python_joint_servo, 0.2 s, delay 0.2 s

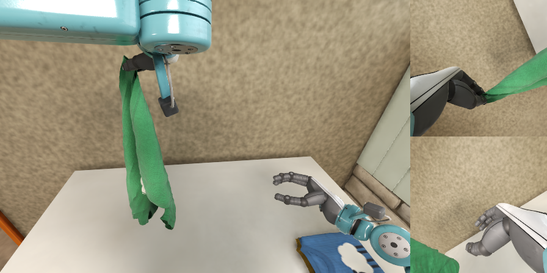R joints -11 43 6 121 83 -25 48, 451 -238 1121, 34 93 -14, 94 -35 0, 44, tips 15 17 124, 21 77 126, 4 76 125. L joints 134 11 -98 98 56 -100 20, 514 92 1421, 50 80 -34, -85 53 0, 0, tips 15 -40 125, 22 -51 126, 8 -52 126. Torso joints 412. Base. Head -6 32. Camera 126 -9 1491, 85 -9 -52, -10 -99 0
right.servo_j([-0.186, 0.747, 0.101, 2.119, 1.442, -0.429, 0.830])
right.gripper.move(0.044)
right.move_thumb(0.015, 0.017, 0.124)
right.move_index(0.021, 0.077, 0.126)
right.move_middle(0.004, 0.076, 0.125)
left.servo_j([2.333, 0.196, -1.710, 1.715, 0.980, -1.747, 0.344])
left.gripper.move(0.000)
left.move_thumb(0.015, -0.040, 0.125)
left.move_index(0.022, -0.051, 0.126)
left.move_middle(0.008, -0.052, 0.126)
torso.move(0.412)
base.move(0.000, 0.000, 0.000)
head.move(-0.100, 0.550)

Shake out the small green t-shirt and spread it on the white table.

right.servo_j([-0.186, 0.747, 0.101, 2.118, 1.444, -0.429, 0.829])
right.move_thumb(0.015, 0.017, 0.125)
left.servo_j([2.332, 0.195, -1.710, 1.713, 0.980, -1.747, 0.343])
left.move_thumb(0.020, -0.076, 0.105)
left.move_index(0.018, -0.025, 0.112)
left.move_middle(0.005, -0.039, 0.118)
